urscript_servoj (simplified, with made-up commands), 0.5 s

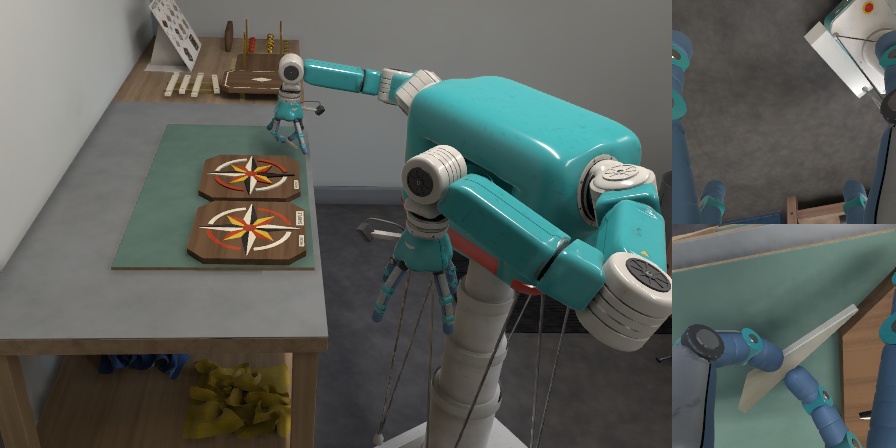R joints -46 61 54 96 74 -96 -36, 110 -724 51, 2 -4 -100, 99 11 2, 7, tips 0 -10 112, 86 0 117, 0 10 112, -90 0 114. L joints 77 56 -50 113 -82 106 -16, 404 206 199, 0 0 -100, 0 -100 0, 126, tips 0 73 123, 73 0 123, 0 -73 123, -73 0 123. Torso joints 446. Base. Camera 972 802 793, -49 -71 -50, -84 54 5
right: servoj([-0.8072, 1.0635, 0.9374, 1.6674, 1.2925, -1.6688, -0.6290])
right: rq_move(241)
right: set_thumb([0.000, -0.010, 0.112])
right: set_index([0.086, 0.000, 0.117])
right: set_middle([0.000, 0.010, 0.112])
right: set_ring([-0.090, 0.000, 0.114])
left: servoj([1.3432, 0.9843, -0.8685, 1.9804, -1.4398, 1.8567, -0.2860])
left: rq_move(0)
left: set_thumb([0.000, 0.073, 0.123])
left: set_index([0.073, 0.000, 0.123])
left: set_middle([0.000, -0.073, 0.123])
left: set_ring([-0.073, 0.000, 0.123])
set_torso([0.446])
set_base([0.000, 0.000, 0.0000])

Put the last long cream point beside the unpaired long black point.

right: servoj([-0.7870, 1.0817, 0.8706, 1.8503, 1.3254, -1.6579, -0.7703])
right: rq_move(255)
right: set_thumb([0.000, -0.006, 0.110])
right: set_index([0.090, 0.000, 0.113])
right: set_middle([0.000, 0.004, 0.109])
right: set_ring([-0.091, 0.000, 0.114])
set_base([0.000, 0.000, -0.0003])
